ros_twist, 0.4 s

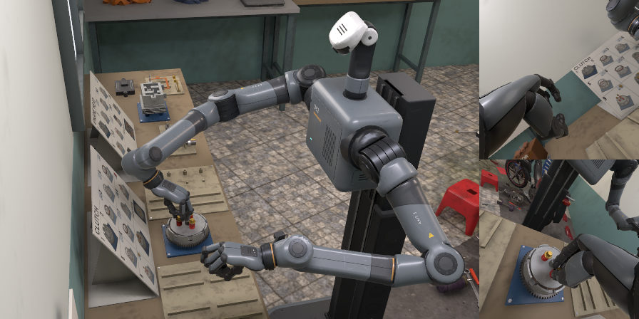R 554 -50 95, -5 3 -100, -90 43 6, 5, tips 17 37 123, 24 55 124, 6 62 124, -13 40 66. L 528 307 198, 64 -12 -75, -74 14 -66, 13, tips 17 -26 108, 26 -67 110, 6 -44 75, -13 -40 67. Base. Camera 730 1222 1154, -23 -80 -55, -97 25 4

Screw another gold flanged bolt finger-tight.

right_twist: {linear: {x: -0.007, y: 0.002, z: 0.000}, angular: {x: -0.01, y: 0.02, z: -1.81}}
right_gripper: {position: 0.000}
right_thumb: {thumb_x: 0.001, thumb_y: 0.011, thumb_z: 0.000}
right_index: {index_x: 0.000, index_y: -0.003, index_z: 0.000}
right_middle: {middle_x: 0.000, middle_y: -0.005, middle_z: 0.000}
right_ring: {ring_x: 0.000, ring_y: 0.003, ring_z: -0.005}
left_twist: {linear: {x: 0.000, y: 0.000, z: 0.000}, angular: {x: 0.00, y: 0.00, z: 0.00}}
left_gripper: {position: 0.013}
left_thumb: {thumb_x: 0.000, thumb_y: 0.000, thumb_z: 0.000}
left_index: {index_x: 0.000, index_y: 0.000, index_z: 0.000}
left_middle: {middle_x: 0.000, middle_y: 0.000, middle_z: 0.000}
left_ring: {ring_x: 0.000, ring_y: 0.000, ring_z: 0.000}
cmd_vel: {linear: {x: 0.000, y: 0.000}, angular: {z: 0.000}}
